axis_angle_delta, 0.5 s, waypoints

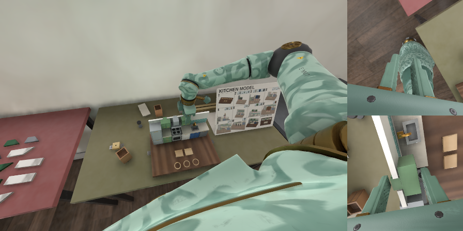R 414 -261 188, 1 0 -100, -97 26 -1, 50. L 310 418 300, -1 0 -100, 49 -87 -1, 20. Base. Head -26 50. Camera 97 -33 669, 57 -28 -77, -44 -90 0

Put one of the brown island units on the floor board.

right position: -0.3 -0.7 2.8; rotation: 0.98 0.12 -0.17 0.1; gripper: 4.8
left position: 3.8 -10.0 -5.5; rotation: -0.02 0.00 -1.00 28.4; gripper: 6.0
base: 0.0 0.0 0.0
